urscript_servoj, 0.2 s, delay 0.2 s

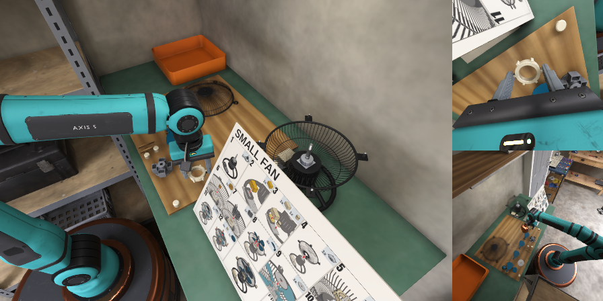R joints 12 -13 117 0 75 -84, 512 -92 62, 0 0 -100, -95 30 0, 58. Base. Camera 385 -523 637, 31 59 -74, 86 -51 -5
servoj([0.2011, -0.2183, 2.0413, -0.0018, 1.3147, -1.4666])
rq_move(121)
set_base([0.000, 0.000, 0.0000])

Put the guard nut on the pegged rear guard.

servoj([0.2021, -0.2300, 1.8162, 0.0008, 1.5502, -1.9043])
rq_move(144)
